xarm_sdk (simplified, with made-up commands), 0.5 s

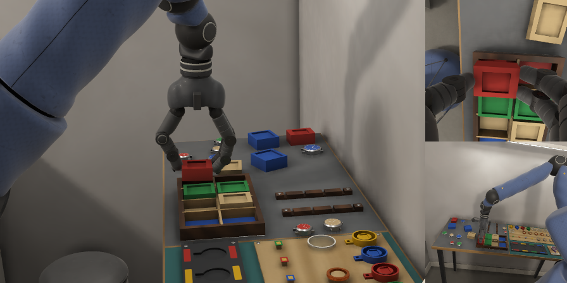R 627 -11 73, -1 6 -100, 82 -57 -4, 55, tips 0 -39 176, 15 38 178, -15 38 178. Base. Camera -156 -1076 550, 58 75 -32, 78 -62 -5
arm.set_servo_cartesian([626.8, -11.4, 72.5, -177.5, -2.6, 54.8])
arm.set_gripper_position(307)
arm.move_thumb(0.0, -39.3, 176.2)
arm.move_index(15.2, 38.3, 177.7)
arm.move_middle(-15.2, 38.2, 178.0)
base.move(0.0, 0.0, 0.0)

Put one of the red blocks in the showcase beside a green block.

arm.set_servo_cartesian([626.0, -12.1, 61.1, -177.4, -2.6, 55.3])
arm.set_gripper_position(227)
arm.move_thumb(0.0, -27.4, 173.8)
arm.move_index(15.2, 28.6, 175.9)
arm.move_middle(-15.2, 28.4, 176.2)
base.move(0.1, 0.1, 0.0)
